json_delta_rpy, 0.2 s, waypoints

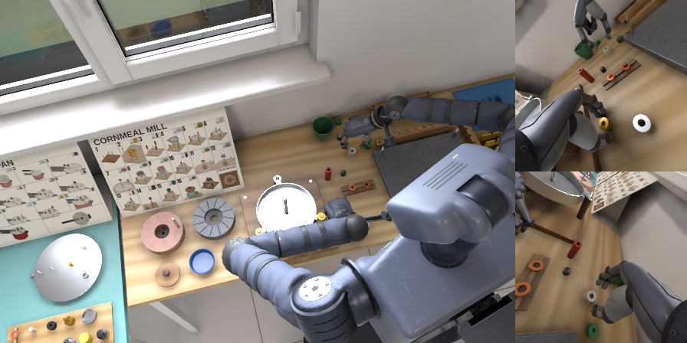R 530 -199 59, 0 0 -100, 58 82 0, 35, tips 15 22 124, 24 72 125, 6 72 125, -10 40 66, -21 39 60. L 343 -33 18, 0 0 -100, -97 26 0, 36, tips 15 -21 125, 23 -72 125, 6 -72 125, -10 -40 66, -21 -39 59. Base. Camera -47 341 1307, 46 -15 -88, -46 -88 -9

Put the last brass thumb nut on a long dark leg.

{"right": {"position": {"x": 0.1, "y": 0.0, "z": 0.0}, "thumb": {"thumb_x": 0.1, "thumb_y": 0.0, "thumb_z": -0.1}, "index": {"index_x": 0.3, "index_y": 0.1, "index_z": 0.1}, "middle": {"middle_x": 0.0, "middle_y": 0.1, "middle_z": 0.1}, "ring": {"ring_x": 0.0, "ring_y": 0.1, "ring_z": -0.1}, "little": {"little_x": 0.2, "little_y": 0.0, "little_z": 0.1}}, "left": {"position": {"x": 0.2, "y": 0.0, "z": -2.0}, "rotation": {"roll": -0.1, "pitch": 0.0, "yaw": 0.0}, "thumb": {"thumb_x": 0.1, "thumb_y": 0.0, "thumb_z": 0.0}, "ring": {"ring_x": 0.0, "ring_y": 0.1, "ring_z": 0.0}, "little": {"little_x": -0.6, "little_y": 0.1, "little_z": 0.0}}}
